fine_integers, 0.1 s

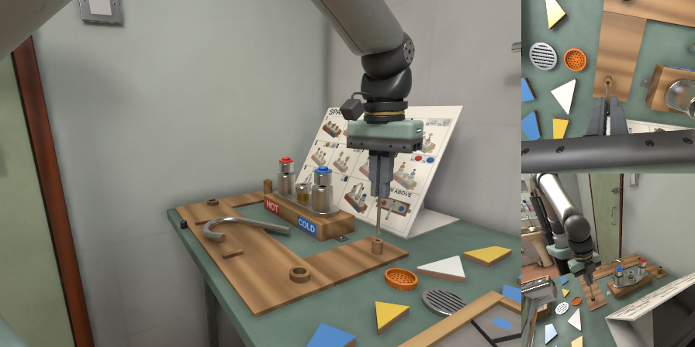R 604 -232 130, 1 0 -100, 24 97 0, 5. Base. Camera 76 -345 285, 80 56 -23, 56 -82 -4
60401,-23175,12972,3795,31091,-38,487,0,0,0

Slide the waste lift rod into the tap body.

60967,-22446,15572,3792,31087,-39,32,-8,-17,0
